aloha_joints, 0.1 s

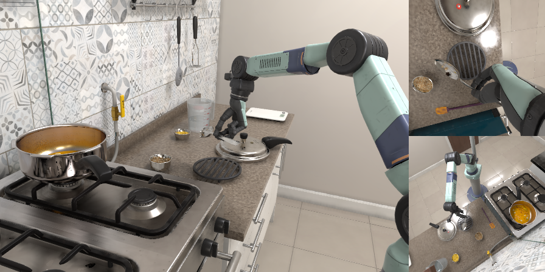R joints 3 48 15 58 0 74 99, 683 122 167, 4 75 -66, -3 -66 -75, 0, tips 15 41 124, 24 53 125, 6 53 124, -10 43 56, -22 42 51. Camera -273 633 573, 84 -41 -36, -42 -91 4
[0.059, 0.829, 0.255, 1.007, 0.009, 1.285, 1.725, 0.00, 0.015, 0.041, 0.124, 0.024, 0.053, 0.125, 0.006, 0.053, 0.124, -0.010, 0.043, 0.056, -0.022, 0.042, 0.051]

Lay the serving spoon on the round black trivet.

[0.062, 0.839, 0.236, 1.104, -0.071, 1.108, 1.694, 0.00, 0.017, 0.054, 0.119, 0.022, 0.044, 0.121, 0.006, 0.049, 0.122, -0.010, 0.042, 0.056, -0.022, 0.042, 0.051]
